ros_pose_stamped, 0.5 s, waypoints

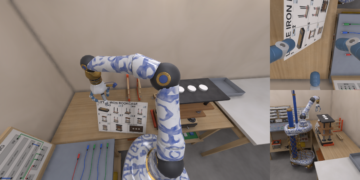R 400 309 1150, -1 0 -100, -87 49 1, 70, tips 0 -43 147, 38 22 147, -37 22 147. Base. Head -6 46. Camera 20 143 1607, 69 -7 -72, -10 -100 0
pose: {position: {x: 0.3996, y: 0.3088, z: 1.1497}, orientation: {x: 0.507, y: -0.862, z: -0.005, w: 0.005}}
gripper: {position: 0.0704}
thumb: {thumb_x: 0.0000, thumb_y: -0.0429, thumb_z: 0.1467}
index: {index_x: 0.0379, index_y: 0.0218, index_z: 0.1469}
middle: {middle_x: -0.0372, middle_y: 0.0215, middle_z: 0.1466}
base: {forward: 0.0000, left: 0.0000, turn_left: 0.000}
head: {pan: -0.100, tilt: 0.797}

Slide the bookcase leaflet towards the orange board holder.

finished: true
